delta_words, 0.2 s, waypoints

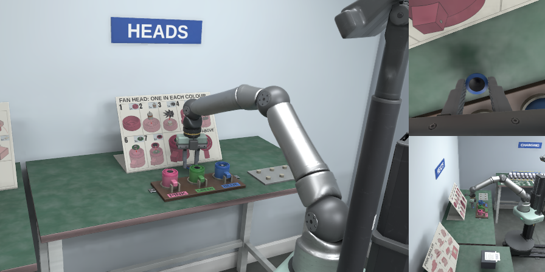R -17 606 1427, 0 100 0, 97 0 23, 33. Base. Camera 644, 2 32 95, 100 -6 0

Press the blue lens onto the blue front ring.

R right 23 up 37 near 9 tipaway 0 close 6 B500500500
